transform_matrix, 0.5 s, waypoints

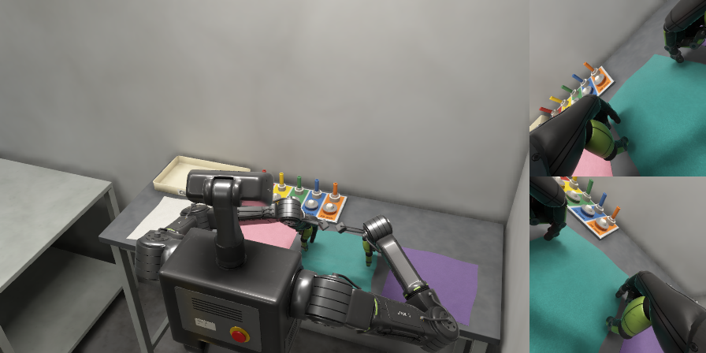R 478 -235 38, -3 0 -100, 99 13 -3, 24, tips 15 20 124, 15 74 125, 6 44 74, -10 41 66, -21 39 60. L 475 -42 40, -3 0 -100, -99 14 3, 15, tips 16 -25 123, 16 -68 124, 6 -43 73, -10 -40 65, -22 -39 59. Base. Camera -715 -404 1172, 76 32 -57, 36 -93 -5
right matrix: -0.131 0.991 -0.028 0.478 0.991 0.132 0.004 -0.235 0.008 -0.028 -1.000 0.038; gripper: 0.024; thumb: 0.015 0.020 0.124; index: 0.015 0.074 0.125; middle: 0.006 0.044 0.074; ring: -0.010 0.041 0.066; little: -0.021 0.039 0.060
left matrix: -0.144 -0.989 -0.027 0.475 -0.990 0.144 0.000 -0.042 0.003 0.027 -1.000 0.040; gripper: 0.015; thumb: 0.016 -0.025 0.123; index: 0.016 -0.068 0.124; middle: 0.006 -0.043 0.073; ring: -0.010 -0.040 0.065; little: -0.022 -0.039 0.059
base: 0.000 0.000 0.000

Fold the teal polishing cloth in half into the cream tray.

right matrix: -0.136 0.990 -0.021 0.476 0.991 0.136 0.001 -0.235 0.004 -0.021 -1.000 0.037; gripper: 0.025; thumb: 0.015 0.019 0.124; index: 0.015 0.075 0.125; middle: 0.006 0.044 0.075; ring: -0.010 0.041 0.067
left matrix: -0.144 -0.989 -0.027 0.470 -0.990 0.144 0.000 -0.041 0.004 0.026 -1.000 0.038; gripper: 0.024; thumb: 0.015 -0.019 0.125; index: 0.015 -0.074 0.126; middle: 0.006 -0.043 0.074; ring: -0.010 -0.040 0.066; little: -0.022 -0.039 0.060
